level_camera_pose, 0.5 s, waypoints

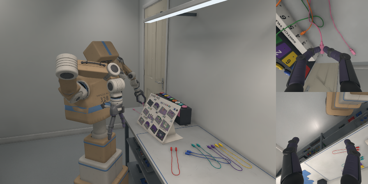R -107 429 873, 0 100 0, 39 0 92, 126, tips 0 -74 146, 0 74 147. L 49 587 1821, 37 92 12, -92 35 19, 4, tips 0 11 144, 0 -10 145. Base. Camera 699, 0 25 97, 100 0 0
R473607468500600500539500592126t500500500i500500500 L512647705537592512408535519004t500500500i500500500 B500500500

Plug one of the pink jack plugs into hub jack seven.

L532647682526596487443526578000t500467478i500545463
